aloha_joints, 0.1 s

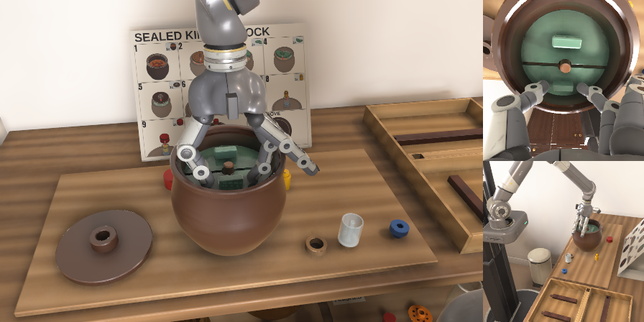R joints -43 36 -20 102 3 62 90, 505 254 1037, -16 1 -99, -8 -100 1, 52, tips 0 -40 175, 30 121 160, 0 36 178, -30 125 157. Torso joints 886. Base. Camera 19 356 1444, 77 -19 -61, -24 -97 0
[-0.745, 0.627, -0.344, 1.785, 0.050, 1.088, 1.577, 0.34, 0.000, -0.040, 0.175, 0.030, 0.121, 0.160, 0.000, 0.036, 0.178, -0.030, 0.125, 0.157, 0.886, 0.000, 0.000, 0.000]

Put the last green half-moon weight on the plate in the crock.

[-0.753, 0.600, -0.351, 1.778, 0.024, 1.127, 1.579, 0.35, 0.000, -0.043, 0.175, 0.030, 0.126, 0.156, 0.000, 0.038, 0.178, -0.030, 0.124, 0.157, 0.886, 0.000, 0.000, 0.000]
